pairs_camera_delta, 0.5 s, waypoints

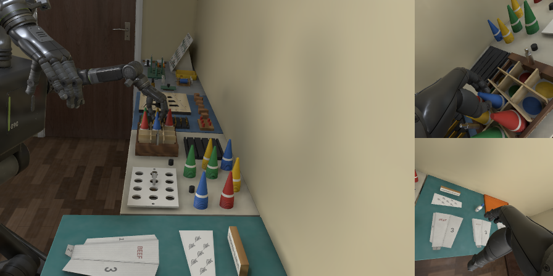R -314 -89 785, -10 92 38, 94 21 -26, 96, tips 15 -12 123, 21 106 124, 4 106 125, -13 107 122, -28 104 102. L -218 -91 1661, -2 92 40, -98 -9 16, 14, tips 15 -32 124, 24 -61 125, 7 -61 126, -10 -43 56, -22 -42 51. Base. Camera 680, 10 -92 -38

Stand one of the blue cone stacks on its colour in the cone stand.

R: position x=+0 y=+0 z=+0 rotation rx=+0.0 ry=+0.0 rz=+0.1 | L: position x=+0 y=+1 z=+1 rotation rx=+0.0 ry=-0.1 rz=+0.1 grip=+12 thumb thumb_x=+0 thumb_y=+6 thumb_z=+0 index index_x=+0 index_y=-7 index_z=+0 middle middle_x=+0 middle_y=-7 middle_z=+0 ring ring_x=+0 ring_y=+1 ring_z=+4 little little_x=+0 little_y=+1 little_z=+3
